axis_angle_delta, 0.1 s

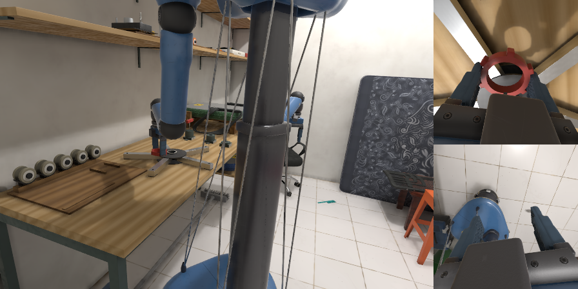R 199 -523 127, 0 0 -100, -57 -82 0, 76. L 459 138 72, 0 1 -100, 99 10 0, 70. Base. Camera -716 576 483, 80 -53 -29, -54 -84 5

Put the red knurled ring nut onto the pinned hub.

left position: 1.7 -3.5 0.2; rotation: -0.02 -0.01 1.00 18.0; gripper: 6.0
base: 0.0 0.0 0.0
